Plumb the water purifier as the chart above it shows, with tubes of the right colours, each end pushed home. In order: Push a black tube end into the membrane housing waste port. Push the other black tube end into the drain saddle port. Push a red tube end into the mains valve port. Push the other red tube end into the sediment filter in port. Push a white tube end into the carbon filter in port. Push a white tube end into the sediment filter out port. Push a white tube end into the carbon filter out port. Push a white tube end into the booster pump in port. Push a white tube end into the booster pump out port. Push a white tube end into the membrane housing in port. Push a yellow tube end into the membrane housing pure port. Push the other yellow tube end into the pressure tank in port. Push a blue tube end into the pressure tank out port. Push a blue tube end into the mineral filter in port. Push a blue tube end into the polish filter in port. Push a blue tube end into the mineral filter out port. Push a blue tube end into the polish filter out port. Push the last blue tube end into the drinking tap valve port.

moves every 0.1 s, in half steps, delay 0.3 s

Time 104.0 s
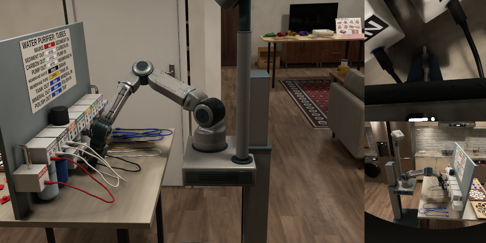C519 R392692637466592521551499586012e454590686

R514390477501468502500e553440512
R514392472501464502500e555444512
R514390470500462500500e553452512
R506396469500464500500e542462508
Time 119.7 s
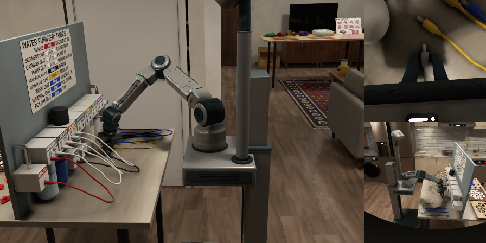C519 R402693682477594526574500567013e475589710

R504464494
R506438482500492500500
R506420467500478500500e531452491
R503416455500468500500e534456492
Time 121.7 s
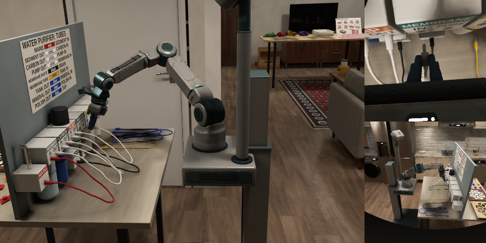C519 R393647647465593503509500600012e480573701

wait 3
R488500498499500498500
R480500498
R476500499
R481500501
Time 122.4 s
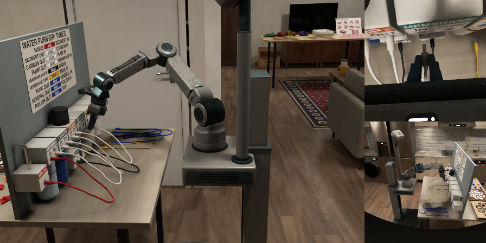C519 R393647648464593503509500600012e479573701

R484500503
R483500501
R481500501e486512497
R481500501e486514497
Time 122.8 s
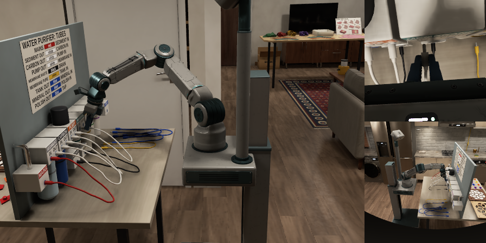C519 R389647648465594503509501600012e477574700

R475500502e485512495
R475500502e484508494
R477500503501500502500
hold
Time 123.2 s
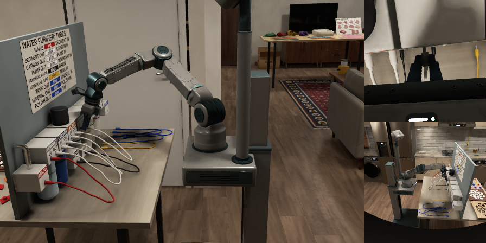C519 R386647648465594503509500600012e474576699

R487500499
hold
hold
R496500500
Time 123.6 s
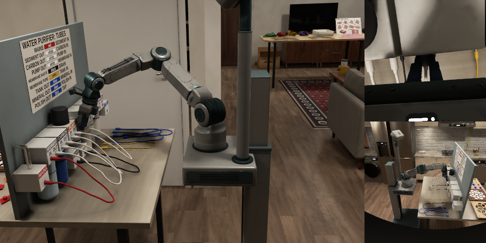C519 R384647648466594503508500600012e473577699

R502500499
R504500498
hold
hold
R504500498500500500515
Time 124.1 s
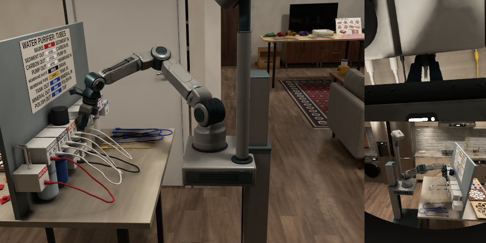C519 R384647648465594503509500600012e474576699

R504500498500500500511
R501498502
hold
R505486502
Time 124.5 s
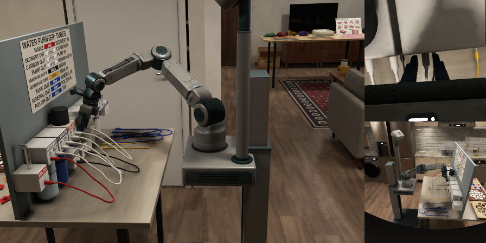C519 R385647648465593503509500600023e474576699

R517462504
R531448526e541480515
R542454558500498500500e561486537
R546478589499496498500e572498552
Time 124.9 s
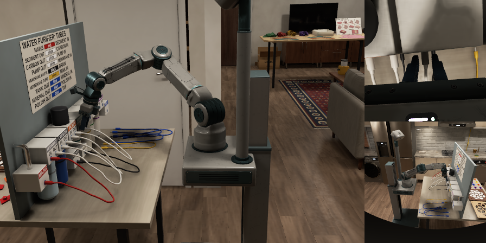C519 R386644648465594503509500600023e476574699

R543502603499496498500e574510558
R538532601499496498500e563526556
R528556597502494499500e550536553
R520574589502494499500e535544548
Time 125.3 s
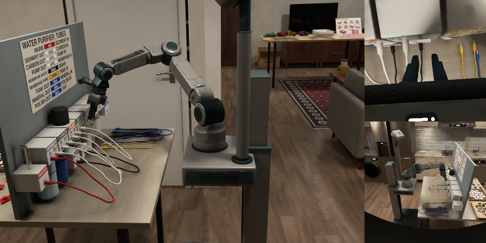C519 R394638661465594502507500600023e486572705

R515584581502494499500e525548544
R511588573499494498500e519552540
R508592570e516554537
R505594563500496500500e509556531
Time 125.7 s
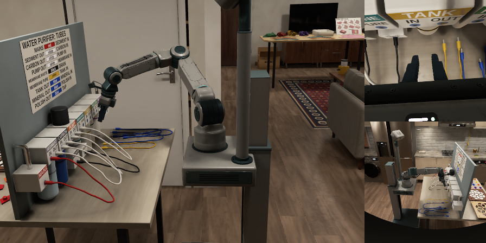C519 R399652681465594501503500600023e498581718

R501594549502496499500e502554525
R498584531e493548518
R495570513e485540511
R495548504
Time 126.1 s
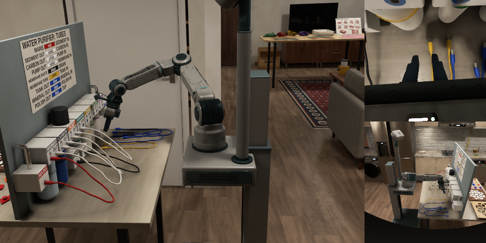C519 R400670694466594500499500600023e500592725

R498524501
hold
hold
hold
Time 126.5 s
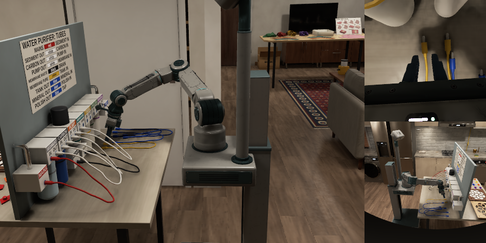C519 R400681695466594500499500600023e498598726

R491520499500498500500
R481538497
R477550497500498500500
R480544498
R487536499500498500500e486526502
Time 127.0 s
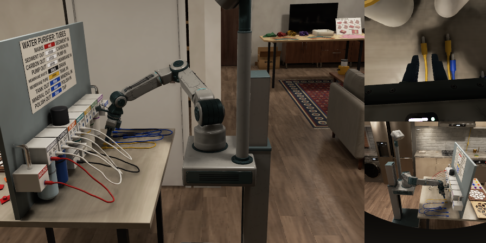C519 R398685695466594499498500600023e495600726

R491526499e490524502
R496514500
hold
hold
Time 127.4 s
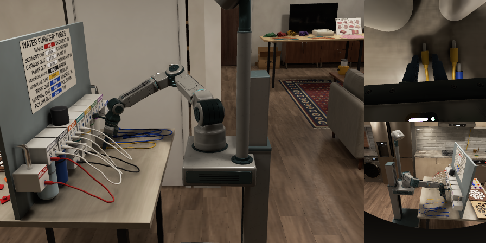C519 R395692695466594499497500600023e491606726

hold
R500502500501500502476
hold
hold
hold
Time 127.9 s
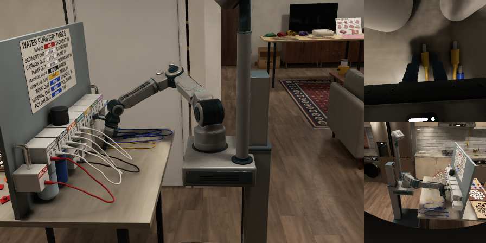C519 R395692695466594499497500600013e491606726

R501498502
R513484501
R528464499499500498500
R544440497
R559430495e559450506
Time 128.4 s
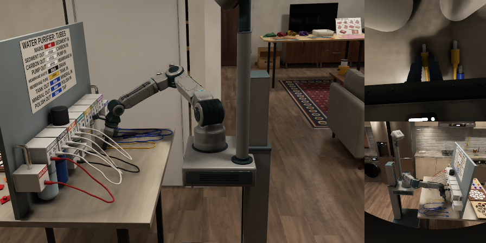C519 R395692695465594499497500600012e492605726

R571430489500502500500e571444503
R579436482500504500500e571444498
R561434459500506500500e548440486
R536430437499506498500e519442477
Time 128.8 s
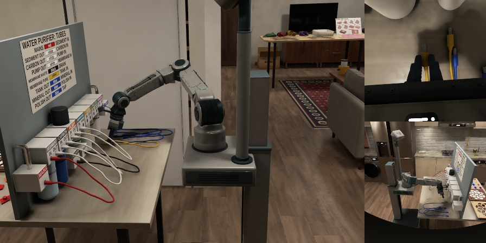C519 R404681694466594499497500600012e499598727

R507430419499506498500e484446468
R488432416500506500500e467450464
R477434414500506500500e455454460
R472436414500506500500e452458457
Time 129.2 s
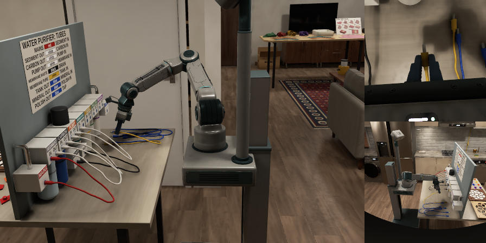C519 R415667685466594501501500600012e510586725

R466438414498504501500e448464455
R461442423498504501500e446472455
R448458448499504498500e443488463
R437478474e443504472
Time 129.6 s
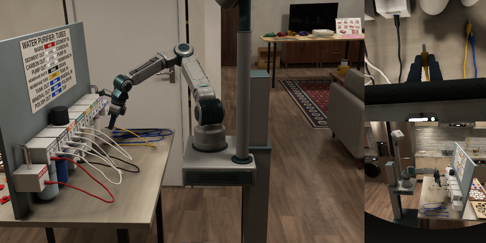C519 R411654668466594502505499600012e502576717

R439494493500502500500e451512482
R451498501e463514490
R473498503
hold
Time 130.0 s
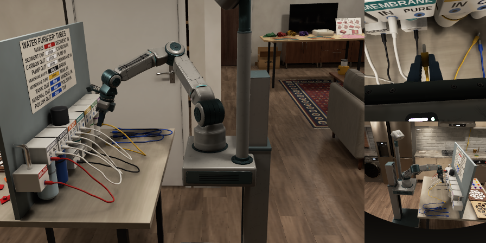C519 R400647659467594503508500600012e490573709

hold
hold
R489500500499500498500
R480502498498500496500
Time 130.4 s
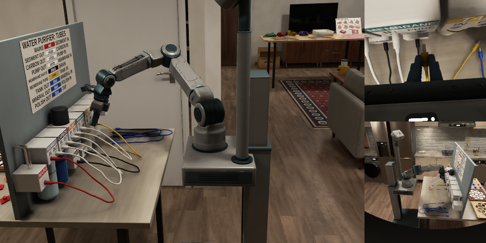C519 R395647659466594503508500600012e485575708

R475502497
R480500500501502497500
R484498503
R483498501500500500500
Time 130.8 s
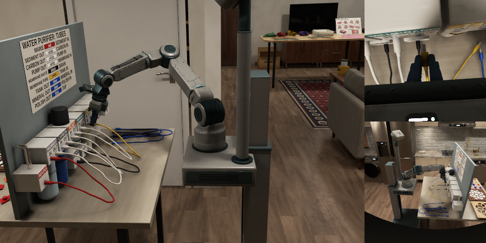C519 R392647659468595502508500600012e482576707

R479500502
R479500502
R475498502
R475498502
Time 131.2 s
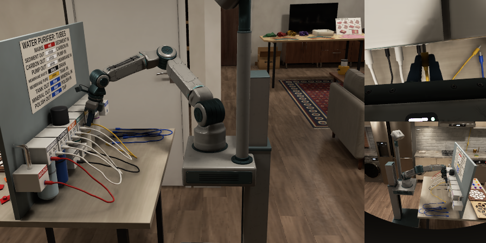C519 R389647659468595503509500600012e480577705

R481498501
hold
hold
R491498499
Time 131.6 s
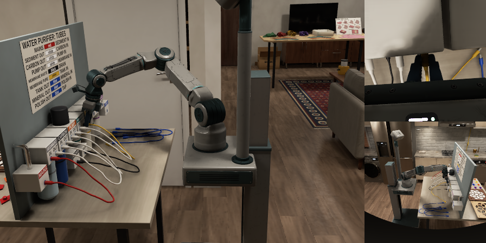C519 R385647660470595503508500600012e477578704

hold
R494498500
R502498499e505502507
R504498498
hold
R504498500
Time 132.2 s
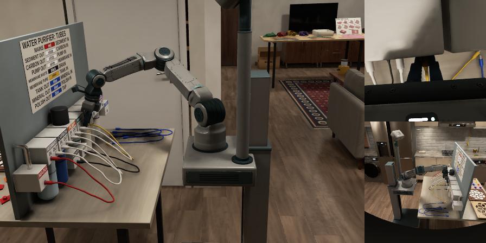C519 R385647660469595503508500600012e477578704

hold
hold
R502498499
hold
hold
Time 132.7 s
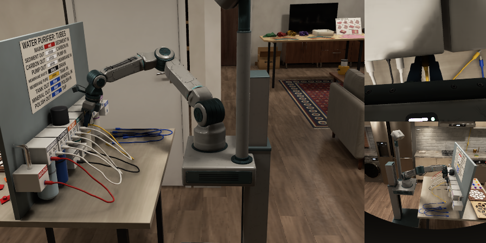C519 R385647660468595503508500600012e478579705

hold
R500500500
hold
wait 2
R500500500500500500514
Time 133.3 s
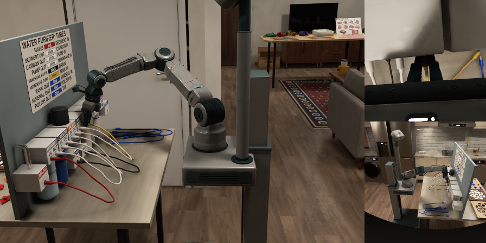C519 R385647660468595503508500600012e478579705

R500500500500500500511
hold
hold
R504494500
R514472503
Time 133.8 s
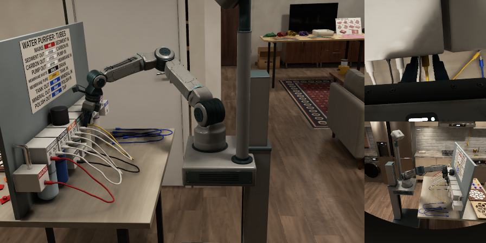C519 R385647660468595503508500600023e478579705

R526452511500502500500
R541448541501510502500e556470515
R549464570500518504500e573476528
R550492594500524506500e581482533
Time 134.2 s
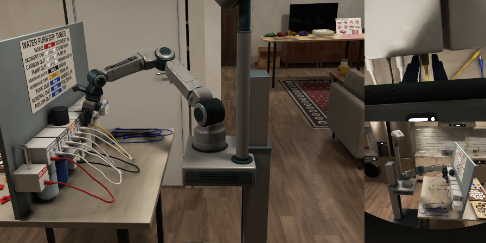C519 R387644660468595503508500600023e481576705

R546518598501528508500e573488530
R536546591503532507500e556496524
R529566583503534507500e536504519
R518584575503534507500e514510513
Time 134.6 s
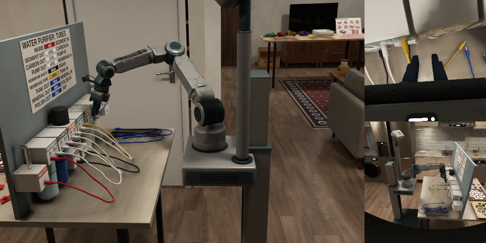C519 R396639675465593508521500598023e496572711

R513592566503534507500e499516513
R510598559503534507500e486524513
R507598553505532507500e478532514
R503594544505526507500e471538512
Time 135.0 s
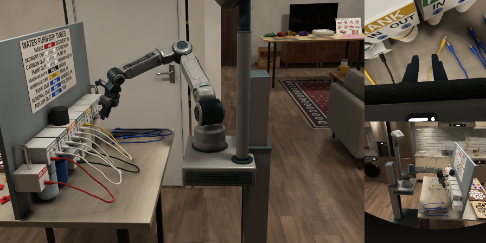C519 R401653691463591518544500590023e500574714

R497586534504520505500e469542513
R494574522503514503500e471542512
R495556513503508501500
R497530503501504502500
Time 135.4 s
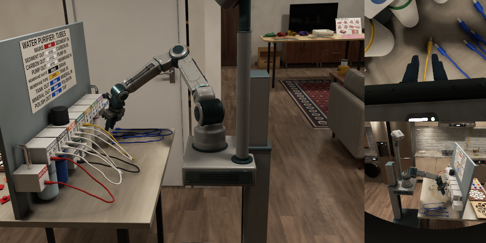C519 R403672701464589527561500579023e495581717

R498510501
hold
hold
R498500501500500500503
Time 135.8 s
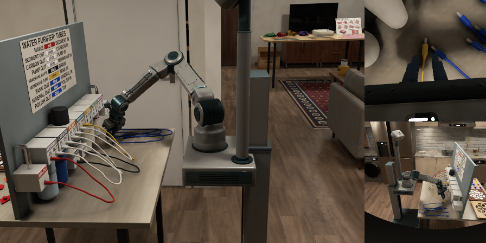C519 R402682703464588530565500576023e492586718

R487512510
R478526520502500499496
R478536520
R488536512
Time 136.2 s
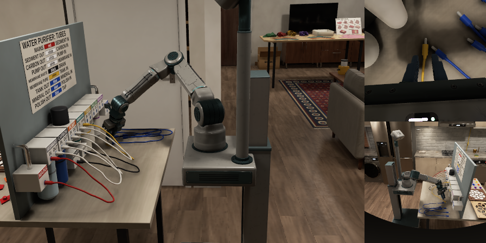C519 R401682703464588530565500576026e491587718

R497522503
R500508500
hold
hold
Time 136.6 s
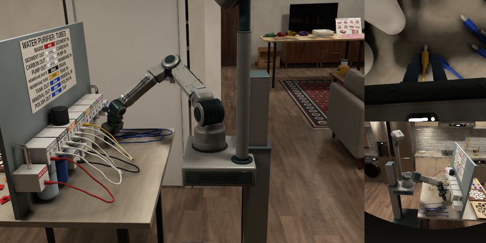C519 R398688706464588531565500576022e487591719

hold
R500500500
R500504500
R498510501
R499514503
R499512503
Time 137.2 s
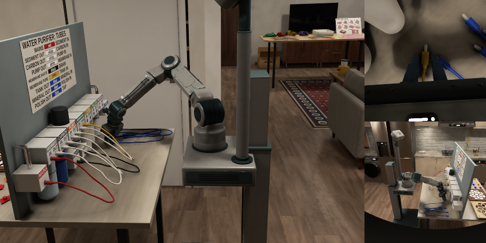C519 R398689706464588531565500576022e487591719

R498510501e499516507
R498510501e498514505
hold
hold
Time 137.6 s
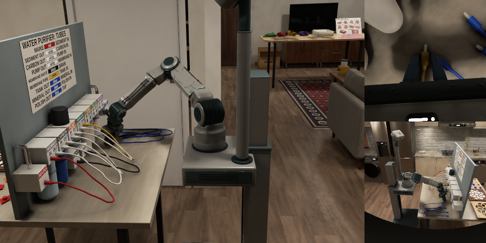C519 R398691707464588531565500576022e487593719

hold
hold
R503506501497502499478
hold
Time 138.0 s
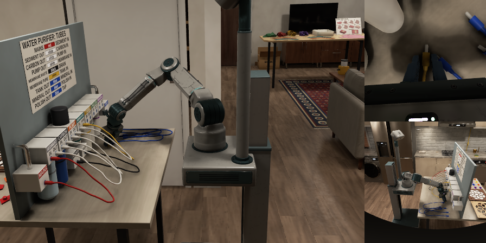C519 R397692707464588531565500576022e486594720

hold
R501504502500500500500
R503496501
R505470496500498500500
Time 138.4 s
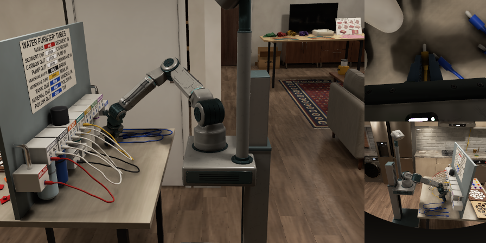C519 R397692707464588530565500576012e487594720

R506440484502494499500
R508414468502482499500e531440487
R512406456500472500500e542438487
R512408451500464500500e549442488
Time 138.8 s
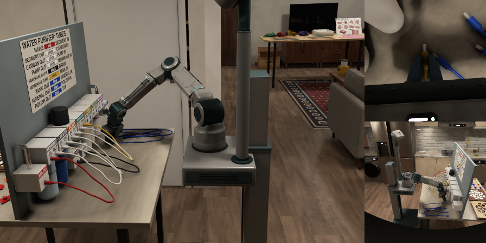C519 R398686706464588530564500577012e489590719

R511414450500462500500e547450489
R509420449500460500500e544460490
R509422449500460500500e543466493
R507420445500460500500e539474494
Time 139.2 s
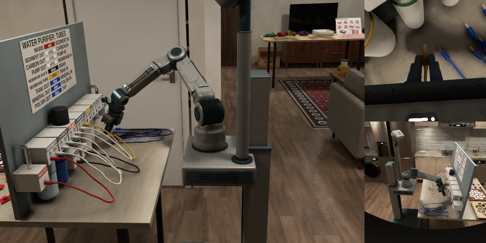C519 R400668696457588522545500589012e497578716

R501422441498462501500e528480495
R488432436498468501500e506488493
R476450438500476500500e481496491
R465474448
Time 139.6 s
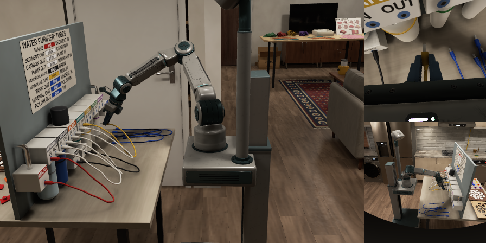C519 R402652685453588510519500598012e505572715

R466494466500496500500
R480502483
hold
hold
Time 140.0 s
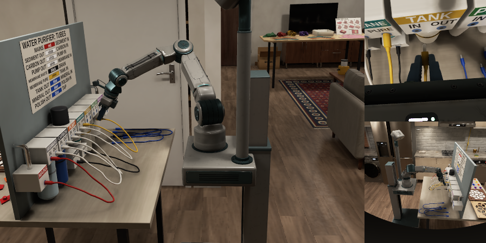C519 R396646675452588504508500600012e499572712

hold
hold
hold
hold
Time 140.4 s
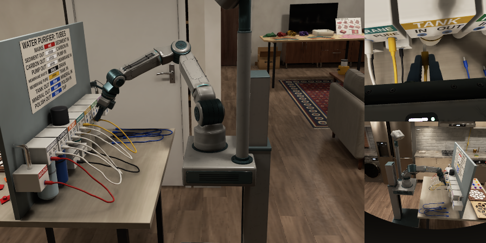C519 R395646674452587504508500600012e498572712

hold
R492500497
R487502495
R483502496
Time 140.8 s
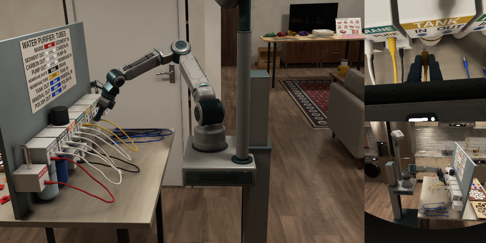C519 R395646675452587504508500600012e498572712

R483502501
R484500503
R483500501
R481498501
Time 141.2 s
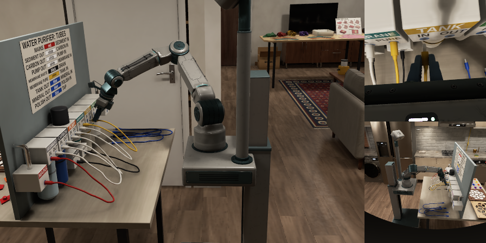C519 R392646674452587504509500600012e496572711

R479500502
R475498502e481514501
R475498502
R479498502
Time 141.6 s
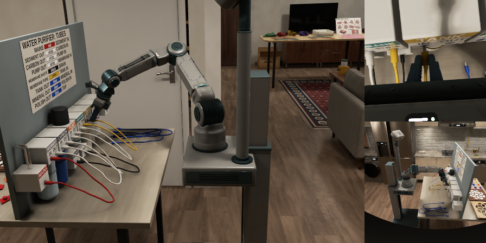C519 R389646674452588504509500600012e493574711

hold
hold
hold
R497498499
